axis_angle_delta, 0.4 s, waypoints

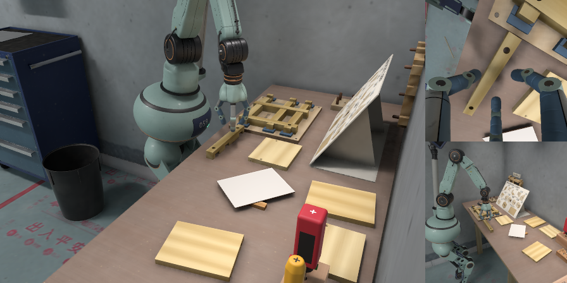R 277 -173 70, 0 1 -100, 100 -5 0, 54, tips 0 -35 147, 30 18 147, -30 18 147. Base. Camera 774 -1178 620, -44 76 -48, 87 49 -2

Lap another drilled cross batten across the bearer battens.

position: -0.1 -0.2 -4.5; rotation: -0.25 0.02 0.97 0.8; thumb: 0.0 0.0 0.0; index: 0.0 0.0 0.0; middle: 0.0 0.0 0.0
base: 0.0 0.0 0.0
